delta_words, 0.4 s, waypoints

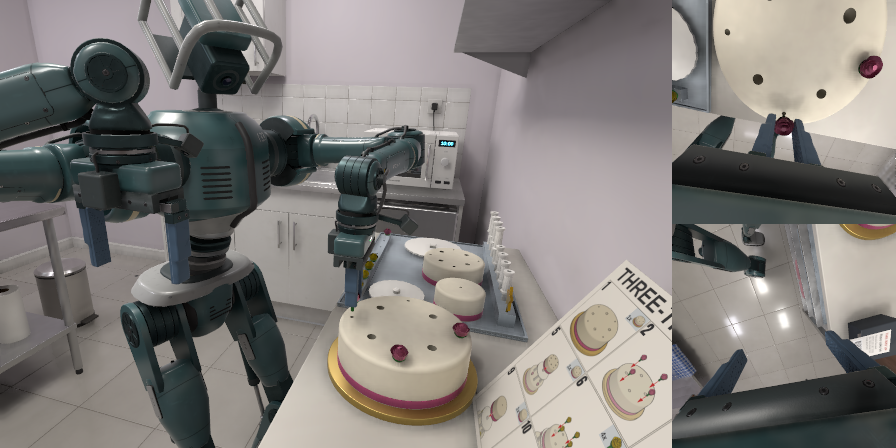R -229 185 405, 0 100 0, 95 0 -33, 110. L 42 312 577, 1 100 0, -27 0 -96, 24. Base. Camera 438, 1 30 95, 100 -4 0

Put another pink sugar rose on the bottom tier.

L down 14 close 6 B500500500
